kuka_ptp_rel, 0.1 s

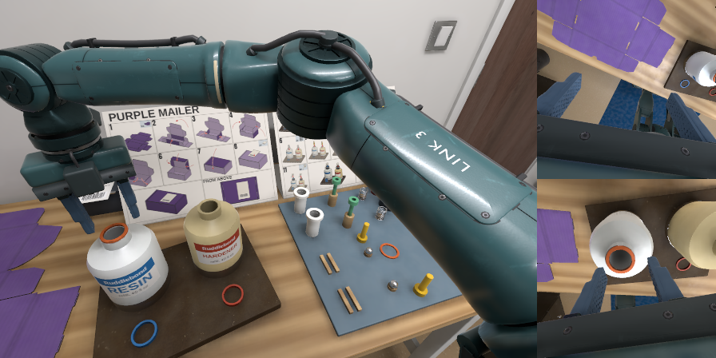R joints 109 -9 -97 63 112 -89 59, 450 120 213, 0 0 -100, 22 -98 0, 53. L joints -19 131 35 70 125 -110 15, 412 442 423, 0 0 -100, 16 -99 0, 110. Torso joints 346. Base. Head -19 36. Camera 112 -28 489, 76 -26 -59, -32 -95 0

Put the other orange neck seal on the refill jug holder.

R: PTP_REL {A1 1.12, A2 3.94, A3 0.14, A4 4.71, A5 0.47, A6 0.01, A7 0.45}
L: PTP_REL {A1 -0.02, A2 0.00, A3 -0.01, A4 -0.12, A5 -0.01, A6 -0.05, A7 -0.10}
